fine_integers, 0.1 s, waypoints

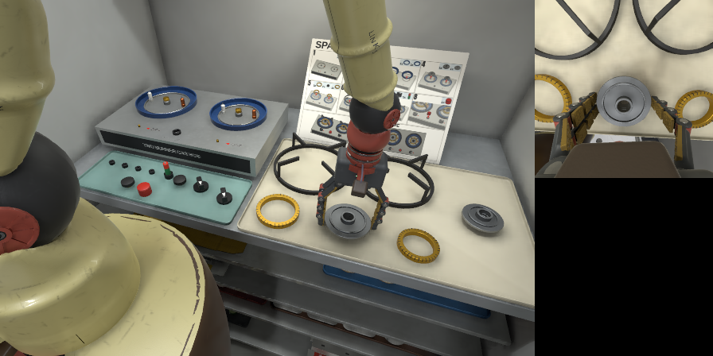R 385 -361 838, 0 1 -100, -1 -100 -1, 102. Base. Camera -120 -295 1381, 73 17 -66, 22 -98 -1
38472,-36059,83790,-31334,107,52,10240,0,0,0

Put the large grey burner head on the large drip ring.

38404,-36088,84895,-31345,-29,-1,9254,39,12,0
